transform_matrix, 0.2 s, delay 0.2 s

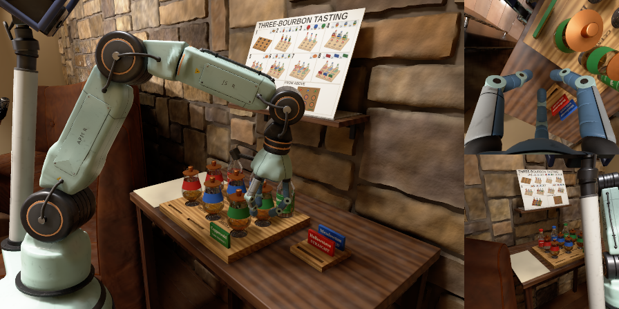R 339 -275 142, -9 17 -98, 99 7 -8, 34, tips 0 -25 147, 21 12 146, -21 13 146. Base. Camera -148 -772 486, 60 75 -29, 78 -63 -1
matrix: -0.051 0.995 -0.091 0.339 0.983 0.066 0.171 -0.275 0.177 -0.080 -0.981 0.142; gripper: 0.034; thumb: 0.000 -0.025 0.147; index: 0.021 0.012 0.146; middle: -0.021 0.013 0.146
base: 0.000 0.000 0.000

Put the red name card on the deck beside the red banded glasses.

matrix: 0.034 0.999 0.025 0.422 0.998 -0.035 0.059 -0.327 0.060 0.023 -0.998 0.115; index: 0.022 0.012 0.146
